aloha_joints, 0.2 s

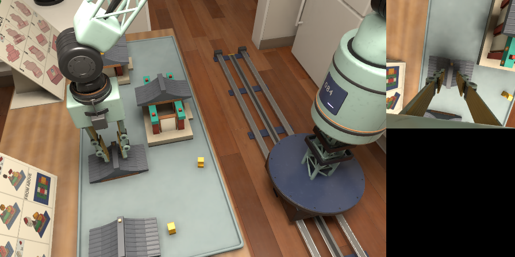R joints -7 54 82 0 44 95, 932 112 79, 0 0 -100, -100 -3 0, 40. Torso joints 151. Camera 820 652 771, -15 -63 -76, -97 23 0
[-0.125, 0.939, 1.439, -0.003, 0.763, 1.665, 0.22, 0.151]

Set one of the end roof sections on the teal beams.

[-0.125, 0.939, 1.438, -0.003, 0.765, 1.665, 0.05, 0.151]
